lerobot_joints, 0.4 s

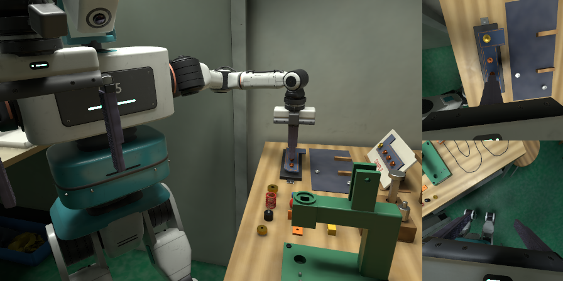R joints 124 38 -91 112 -57 98 -104, 348 -133 306, 0 0 -100, 0 -100 0, 128. L joints 110 130 -106 117 79 -95 -63, 168 569 63, 0 0 -100, 79 62 0, 0. Torso joints 320. Base. Camera 745 -165 485, -77 53 -37, 58 81 -5
{"right_j1.pos": 124.5, "right_j2.pos": 37.9, "right_j3.pos": -90.7, "right_j4.pos": 111.7, "right_j5.pos": -56.9, "right_j6.pos": 98.4, "right_j7.pos": -103.8, "right_grip.pos": 100, "left_j1.pos": 109.7, "left_j2.pos": 129.9, "left_j3.pos": -105.8, "left_j4.pos": 117.3, "left_j5.pos": 78.7, "left_j6.pos": -95.2, "left_j7.pos": -63.4, "left_grip.pos": 0, "t1.pos": 319.7, "forward.pos": 0.0, "left.pos": 0.0, "turn_left.pos": 0.0}

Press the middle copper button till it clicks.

{"right_j1.pos": 124.4, "right_j2.pos": 37.3, "right_j3.pos": -90.9, "right_j4.pos": 111.4, "right_j5.pos": -57.0, "right_j6.pos": 98.3, "right_j7.pos": -103.7, "right_grip.pos": 100, "left_j1.pos": 109.3, "left_j2.pos": 130.5, "left_j3.pos": -109.3, "left_j4.pos": 114.8, "left_j5.pos": 77.0, "left_j6.pos": -91.3, "left_j7.pos": -65.8, "left_grip.pos": 0, "t1.pos": 320.5, "forward.pos": 0.0, "left.pos": 0.0, "turn_left.pos": 0.0}
